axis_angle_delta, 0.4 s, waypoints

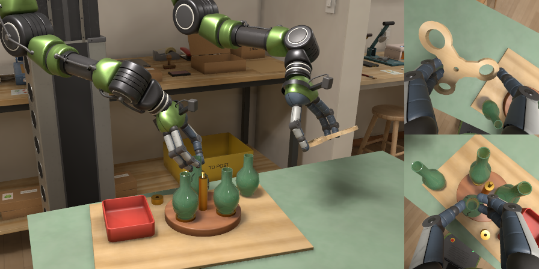R 569 91 123, 51 27 -82, 52 -85 4, 19, tips 0 -18 146, 12 18 147, -12 18 147. L 707 340 174, 49 11 -87, 21 -98 0, 94, tips 0 54 145, 12 -57 147, -12 -57 146. Base. Camera 1417 -418 561, -79 49 -35, 53 85 1

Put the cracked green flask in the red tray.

right gripper: 0.2; thumb: 0.0 0.8 -0.3; index: 0.0 -0.6 -0.2; middle: 0.0 -0.6 -0.2
left position: 0.0 0.0 0.0; gripper: 7.9; thumb: 0.0 -4.7 -0.9; index: 0.0 4.2 -0.4; middle: 0.0 4.2 -0.4
base: 0.0 0.0 0.0
